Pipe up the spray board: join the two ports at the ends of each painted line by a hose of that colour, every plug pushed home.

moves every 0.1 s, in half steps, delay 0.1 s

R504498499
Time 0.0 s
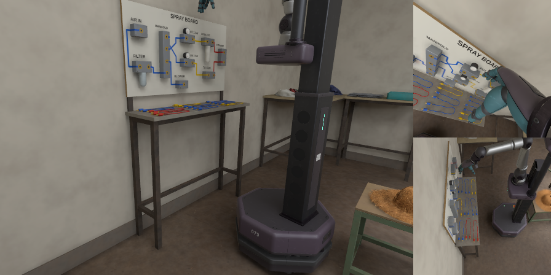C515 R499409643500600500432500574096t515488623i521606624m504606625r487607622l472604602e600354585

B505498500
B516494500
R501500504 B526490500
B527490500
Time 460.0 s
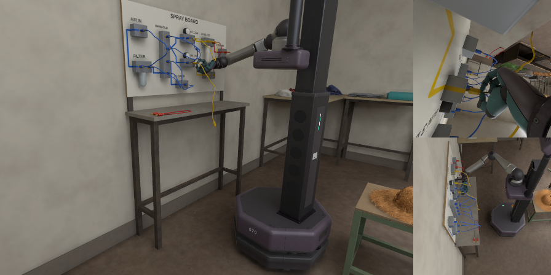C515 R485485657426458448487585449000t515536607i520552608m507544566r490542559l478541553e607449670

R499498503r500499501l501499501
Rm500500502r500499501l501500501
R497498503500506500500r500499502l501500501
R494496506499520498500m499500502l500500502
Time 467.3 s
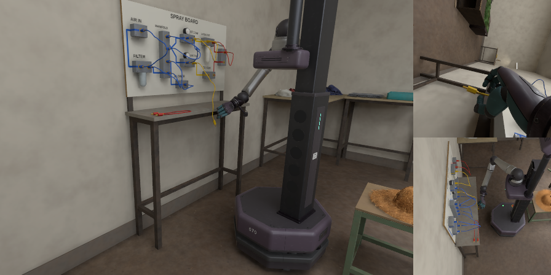C515 R517568630416553505492497400013t518527607i517567608m506544574r490540566l479539560e613468667

R470508498
R479506501503500501500
R487502500
hold
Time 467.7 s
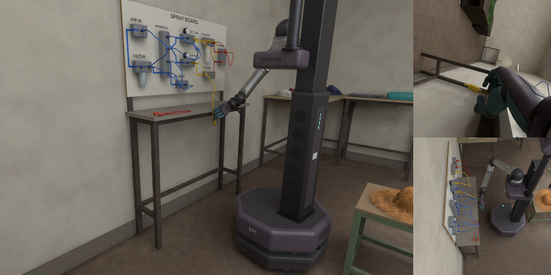C515 R512570630415552506492500400013t518527607i517567608m506544574r490540566l479539560e609470667

hold
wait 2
Rt500504500i501495500
hold
Ri501495500
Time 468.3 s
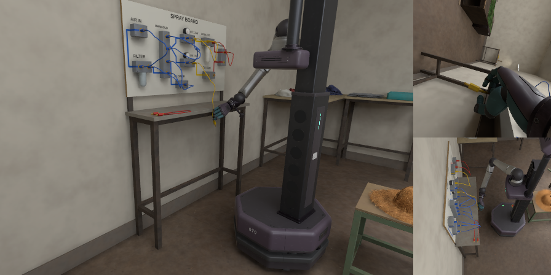C515 R512570630415552507492500400012t518528607i517566608m506544574r490540566l479539560e609471667

Rt500502500i500495500
Rt500502500i500495500
Rt500502500i500495500
Rt500503500i501495500
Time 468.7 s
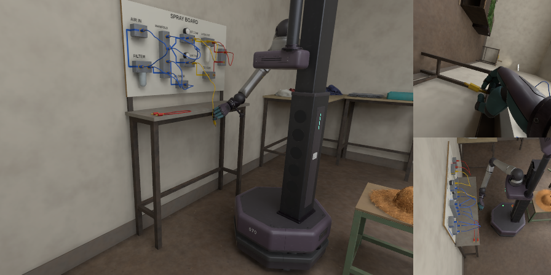C515 R512570630415552507492500400004t518532607i518559608m506544574r490540566l479539560e609471667

Rt500504500i501495500
Ri501495500
Rt500503499
Rt500499499i500499499
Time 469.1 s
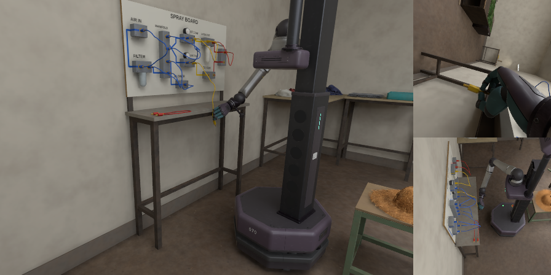C515 R512570630415552507492500400000t518535607i519554609m506544574r490540566l479539560e609471667

Rt500503498i500495497m500500499r500500499l500500499
Rm500500497r500500497l500500498
R501498497t501504498l501500497
R503494497t501505498i501495497m500500497r500500497
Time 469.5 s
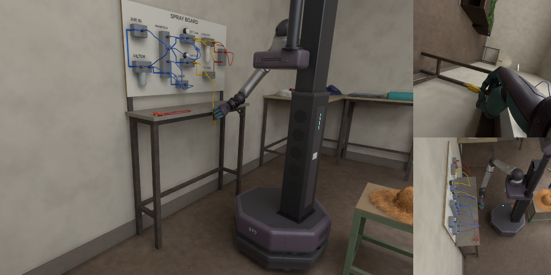C515 R512570630415552507492500400000t517536606i519552608m506544573r490540565l479539559e609471667

R508488493i501494497m500500497r500500497l501500497
R516484486t500506497i501494496m500500497
R528480476t501507497i502493496m500500497r500501498l500501498
R529482475t501508496m500500497r500501498
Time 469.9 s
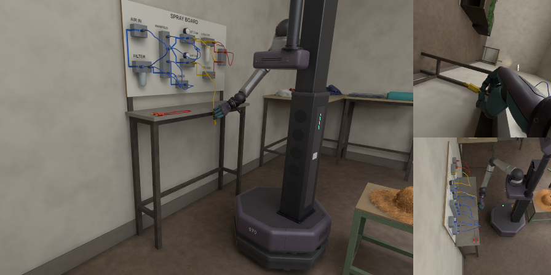C515 R513569629415552507492500400000t518536606i519552608m506544569r490540561l479539555e610470667

R523488480t501509496i501492495m500500497l500501498
Rt501510495i498492494r499501498
Rt501510495i498491494m500501498r499501498l500501498
Rm500501498
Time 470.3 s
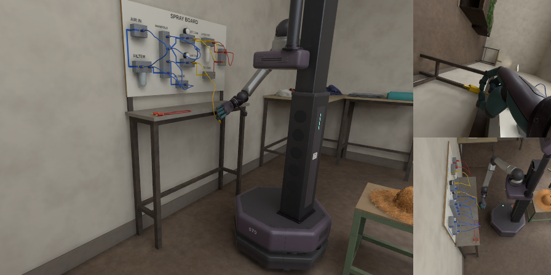C515 R516567626415552507492500400000t517536606i523551608m506544566r491541559l479540554e614469667

hold
Rt502510495m500500499r500501498l500501499
R502496499m500500499
R507488496503498503500t502508496i501493495
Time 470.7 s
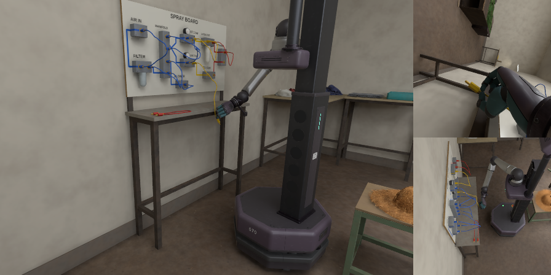C515 R516567626415552507492500400000t517537606i520551608m506545564r490542557l478541552e614469667

R514476493510494509500t502505498i501495497r500501499
R528460488520490516500r500501500e553486494
R540446488527486523500t501505498e575480489
R554432490533484527500m500500501e587464487
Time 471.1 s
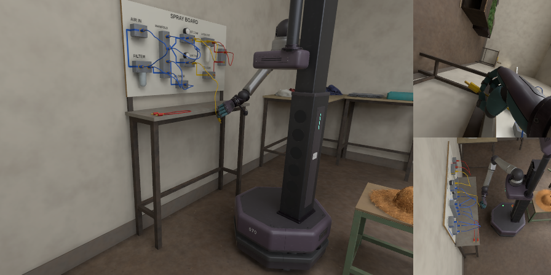C515 R518564625413548507495504400000t517536607i520551608m506545563r490543556l478542551e617467667

R561420498536482530500t501506497i500494496e593452483
R564414508536480530500t501507497i500493496e593438481
R562412519536480532500t502508496i501492495m500500499e583436478
R555412532536480532500t502509495e576432476
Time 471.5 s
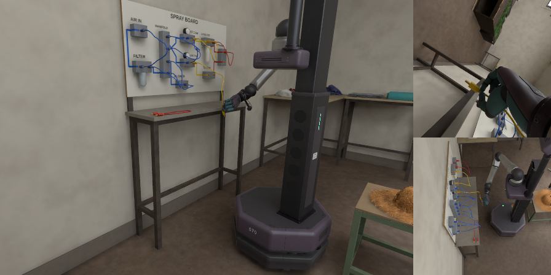C515 R526552625406533506502522402000t516536607i519551608m506545564r490543556l478542551e631461664

R547412543538482531500t502510495i502491494e567430475
R537412553538482529500e559432475
R530416562536480530500t502507497i501494496r500500499
R520420569536480530500t502505498i501495497
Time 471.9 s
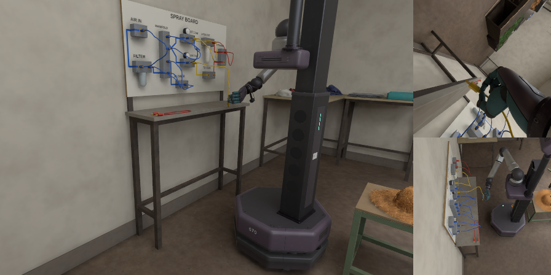C515 R534537631401516501506541409000t516537607i519551608m506545563r490543556l478542551e643450661

R511424576536480532500
R503426582536482532500m500500501r500500501
R495430584536482532500
R488436587536482532500
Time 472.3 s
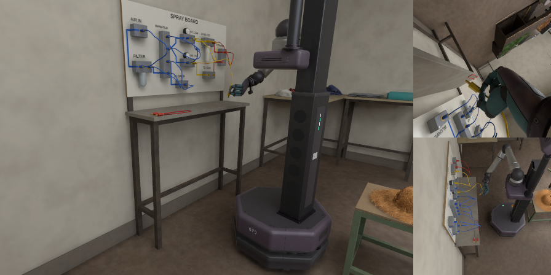C515 R536524642400501492507559420000t516536607i519551608m506545563r490543556l478542551e647442658

R482440589538482531500e500502500
R474444591538482531500e488510508
R468448591538482531500t501506497i501494496e479520513
R462452591536482532500t502506497r500500499e469528519
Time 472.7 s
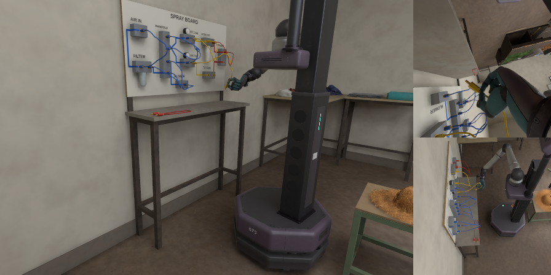C515 R534514655403487481503575434000t516536607i519551608m506545563r490543557l478542551e647441658

R457458591536482532500
R451460591536482532500t502507497i502493496m500500499
R446464590536482530500t502508496i502492495
R444470583536482530500t502509495i501491494
